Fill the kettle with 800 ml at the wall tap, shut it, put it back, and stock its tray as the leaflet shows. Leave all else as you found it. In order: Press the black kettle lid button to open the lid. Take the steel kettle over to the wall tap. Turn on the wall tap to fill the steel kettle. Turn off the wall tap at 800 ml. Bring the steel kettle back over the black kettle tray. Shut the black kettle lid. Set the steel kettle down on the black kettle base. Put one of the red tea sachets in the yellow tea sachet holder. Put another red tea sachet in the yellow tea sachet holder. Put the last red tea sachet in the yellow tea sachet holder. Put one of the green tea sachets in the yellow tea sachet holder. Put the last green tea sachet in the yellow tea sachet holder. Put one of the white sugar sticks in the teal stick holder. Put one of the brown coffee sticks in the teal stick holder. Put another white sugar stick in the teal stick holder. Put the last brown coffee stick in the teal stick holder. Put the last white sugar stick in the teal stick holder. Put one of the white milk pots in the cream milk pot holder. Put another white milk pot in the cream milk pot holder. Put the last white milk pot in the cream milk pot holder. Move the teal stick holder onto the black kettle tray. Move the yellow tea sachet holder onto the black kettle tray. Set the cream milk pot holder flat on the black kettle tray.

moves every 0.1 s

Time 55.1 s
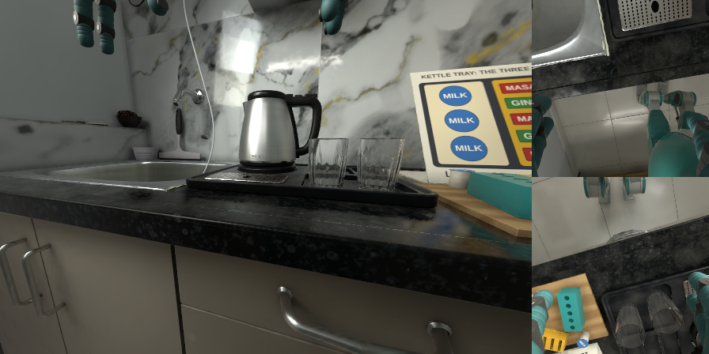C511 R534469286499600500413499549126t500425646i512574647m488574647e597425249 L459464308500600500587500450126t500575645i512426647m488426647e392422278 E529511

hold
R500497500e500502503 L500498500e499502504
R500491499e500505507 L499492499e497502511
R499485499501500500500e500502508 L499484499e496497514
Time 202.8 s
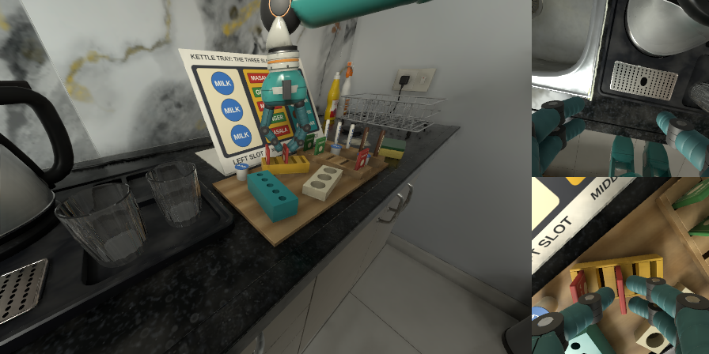C530 R513533345507600500600493505015t500484646i512515647m488517646e579462325 L416498251498600501567500574070t500544646i512458647m488458647e400420180 E462530

R505482500500505500500t500490500m500508501
R521481498500513500500i500506500m500504500
R537485496500521500500
R547490494500526500500
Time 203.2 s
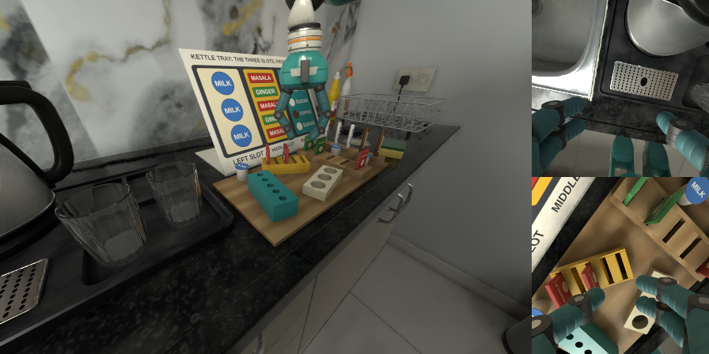C530 R524526344507600499598493481029t500476646i512523647m488522646e588458322 L416498251499600501567500574070t500544646i512458647m488458647e400420180 E462530

R551493494500530500500
R552496494500531500500
R551498494500531500500
R547501495499528500500
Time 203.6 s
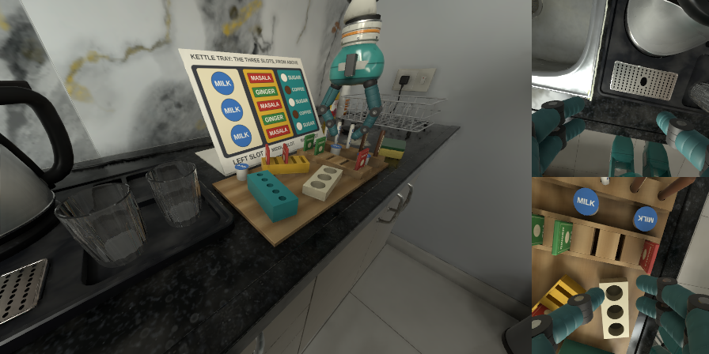C530 R547524341505600496579493439029t500476646i512523647m488523646e607450311 L416498251499600501567500574070t500544646i512458647m488458647e399420180 E462530

R540503496499524500500
R525507497500516500500
R511510499500508499500
R503509500500503499500
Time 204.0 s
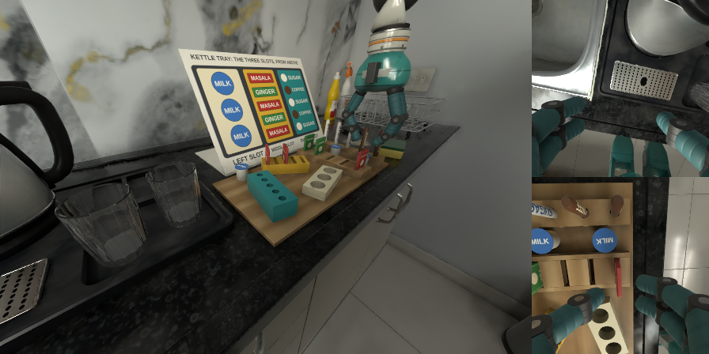C530 R557528340505600495564493424029t500476646i512523647m488523646e613446304 L415498251499600501567500574070t500544646i512458647m488458647e400420180 E462530

R501505500500502500500
hold
R500500500500500500500
hold
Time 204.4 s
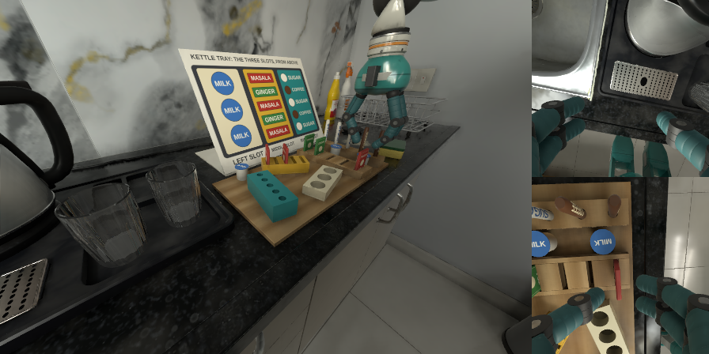C530 R557528340504600495563493423029t500476646i512523647m488523646e613447304 L416498251498600501567500574070t500544646i512458647m488458647e399420180 E462530

hold
hold
R500505500t500505500i500495500m500496500
R501510500m500495500
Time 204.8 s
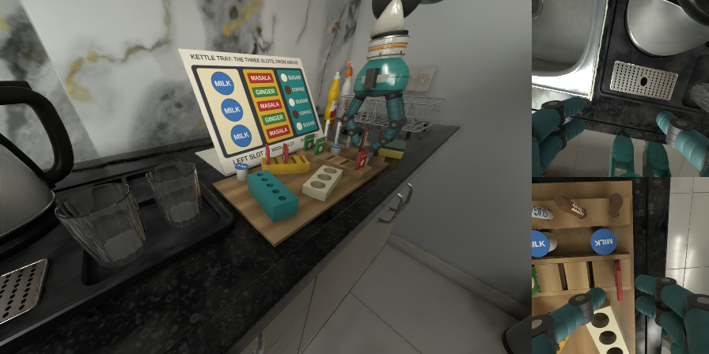C530 R557530340504600495564493423025t500478646i512521647m488521646e613447305 L416498251498600501567500574070t500544646i512458647m488458647e400420180 E462530

R501512500t500505500i500495500
R500511500t500505500i500494500m500495500
R500508500t500505500i500495500m500495500
R500505500t500505500i500494500m500495500
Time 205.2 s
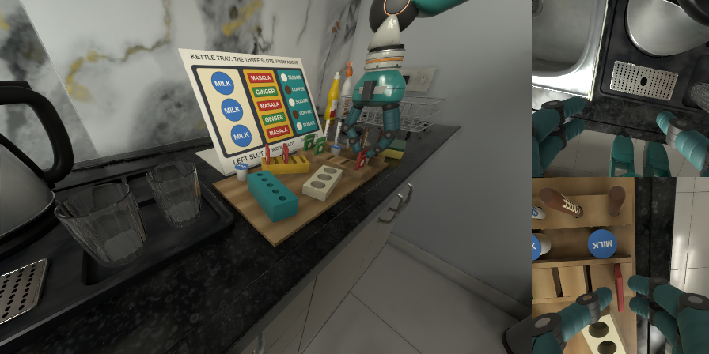C530 R557534340504600495564493423013t500484646i512515647m488515646e613448306 L416498251498600501567500574070t500544646i512458647m488458647e400420180 E462530

R500503500t500505500i500494500m500495500
Rt500505500i500494500m500495500
Rt500505500i500494500m500495500
Rt500505500i500494500m500495500
